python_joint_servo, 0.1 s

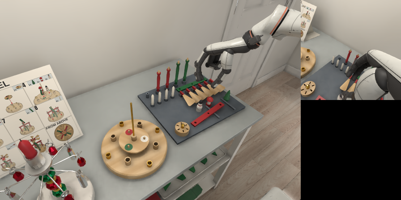R joints 30 3 105 23 69 -73, 574 -108 185, -5 28 -96, 98 20 0, 42, tips 21 35 177, 33 98 178, 9 99 177, -14 57 94, -30 56 85. Torso joints 395. Base. Camera 188 417 644, 61 -40 -68, -55 -84 1
arm.servo_j([0.518, 0.053, 1.826, 0.404, 1.202, -1.270])
arm.gripper.move(0.042)
arm.move_thumb(0.021, 0.035, 0.177)
arm.move_index(0.033, 0.098, 0.178)
arm.move_middle(0.009, 0.099, 0.177)
arm.move_ring(-0.014, 0.057, 0.094)
arm.move_little(-0.030, 0.056, 0.085)
torso.move(0.395)
base.move(0.000, 0.000, 0.000)

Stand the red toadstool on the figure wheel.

arm.servo_j([0.581, 0.167, 1.777, 0.410, 1.257, -1.470])
arm.move_index(0.034, 0.098, 0.178)
arm.move_middle(0.009, 0.098, 0.178)
arm.move_little(-0.030, 0.055, 0.085)
